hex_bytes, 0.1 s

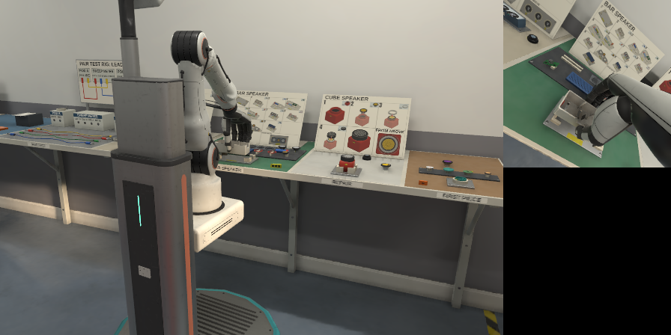R -86 428 1779, -1 100 2, 35 -2 94, 51, tips 21 29 177, 29 101 178, 6 102 177, -17 101 173, -39 100 155. Base. Camera 493, 0 29 96, 100 0 0

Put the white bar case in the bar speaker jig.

7EC7FC805800800800BC0800800800800800800800800800800800800800800800800800800
